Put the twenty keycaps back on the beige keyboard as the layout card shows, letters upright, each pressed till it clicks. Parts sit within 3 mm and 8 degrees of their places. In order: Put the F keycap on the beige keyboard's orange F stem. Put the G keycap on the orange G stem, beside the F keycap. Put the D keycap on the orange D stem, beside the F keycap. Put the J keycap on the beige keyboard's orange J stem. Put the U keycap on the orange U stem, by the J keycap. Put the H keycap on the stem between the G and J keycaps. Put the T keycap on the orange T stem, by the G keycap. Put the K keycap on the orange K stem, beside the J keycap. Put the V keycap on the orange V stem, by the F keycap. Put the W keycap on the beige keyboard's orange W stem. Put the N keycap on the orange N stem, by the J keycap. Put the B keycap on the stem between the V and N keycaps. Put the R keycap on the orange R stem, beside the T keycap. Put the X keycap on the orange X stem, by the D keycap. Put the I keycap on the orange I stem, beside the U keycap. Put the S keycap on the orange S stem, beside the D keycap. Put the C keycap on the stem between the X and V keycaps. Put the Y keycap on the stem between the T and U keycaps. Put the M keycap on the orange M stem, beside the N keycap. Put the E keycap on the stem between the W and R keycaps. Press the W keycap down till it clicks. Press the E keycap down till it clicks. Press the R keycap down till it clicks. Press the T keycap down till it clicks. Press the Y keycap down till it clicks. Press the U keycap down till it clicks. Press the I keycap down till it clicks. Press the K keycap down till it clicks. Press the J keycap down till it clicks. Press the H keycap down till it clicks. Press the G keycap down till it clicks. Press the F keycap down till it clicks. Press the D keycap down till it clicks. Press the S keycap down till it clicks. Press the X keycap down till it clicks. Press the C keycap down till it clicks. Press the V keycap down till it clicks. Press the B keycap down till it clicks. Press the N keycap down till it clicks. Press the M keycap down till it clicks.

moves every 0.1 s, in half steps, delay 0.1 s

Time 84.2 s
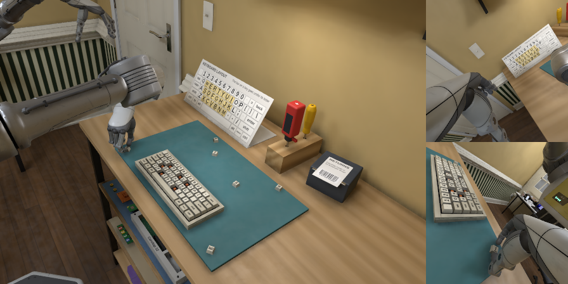C536 R431667466498600495474495404008t517533622i519568624m506546580r489544571e454584420 L397597536500600500420500440104t509510633i525388635m507387635r489387631e304593543

Rt501505500i500495500
Rt501505500i500495500
Rt500500499i500499499
R501500497t500500499m500501499r500500499
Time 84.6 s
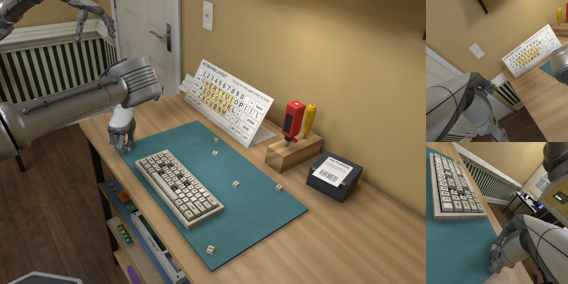C536 R431667466498600495473495404003t517537623i519565624m507546580r489544571e454584420 L397597536500600500420500440104t509510633i525388635m507387635r489387631e304593543

R501486497
R500470496500498500500m500500499r500500498
R507456488500488500500m500500499
R519454478500474500500
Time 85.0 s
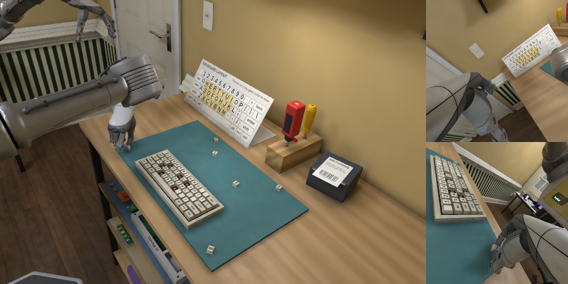C536 R431665466498600495474495404004t517536622i519565623m507547579r489544570e454583420 L397597536500600500420500440104t509510633i525388635m507387635r489387631e304593543

R537470462500450500500
R555488448500428500500
R565498442500418500500e514448470
R565498439499414498500e517448463
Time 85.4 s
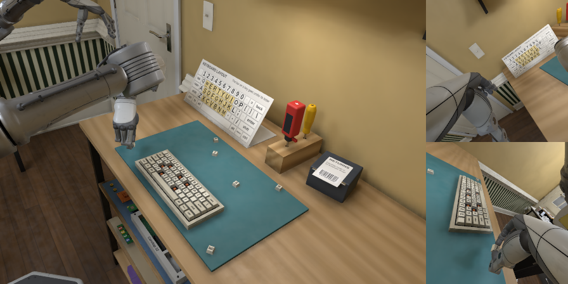C536 R439659459500600496508496400004t517536622i519565623m507547578r489544569e456574415 L397597536500600500420500440104t509510633i525388635m507387635r489387631e304593543

R563494438499414498500e522450450
R564492440499414498500e525450439
R565492439499414498500e526448429
R565492439499416498500
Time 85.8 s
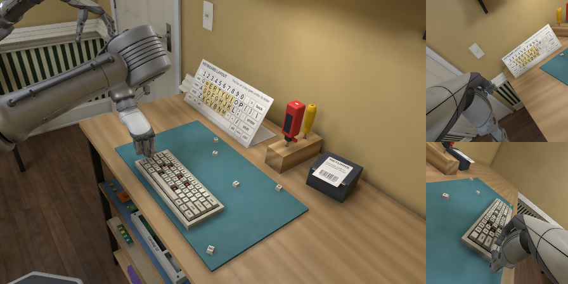C536 R453658447503600497565496424004t517536622i519565623m507547578r489544569e461562404 L397597536500600500420500440104t509510633i525388635m507387635r489387631e304593543

R564494437499416498500
R564496437499416498500
R565498439502414499500
R565500439502414499500e522474360
